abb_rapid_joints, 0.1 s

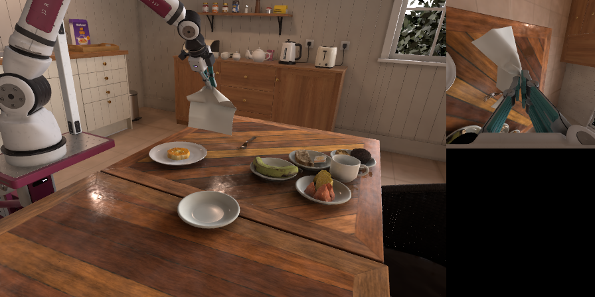R joints -34 21 16 104 31 33 25, 661 492 222, 0 56 -83, 0 83 56, 2. Torso joints 294. Camera 1187 -468 422, -40 83 -39, 90 44 4
MoveAbsJ [-34.3,21.2,15.9,103.5,30.9,33.4,25.2], vmax, fine, tool0;
g_MoveTo 2.3;
Set_torso [293.8];

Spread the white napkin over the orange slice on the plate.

MoveAbsJ [-34.3,21.2,15.9,103.6,31.0,33.4,25.2], vmax, fine, tool0;
g_MoveTo 0.0;
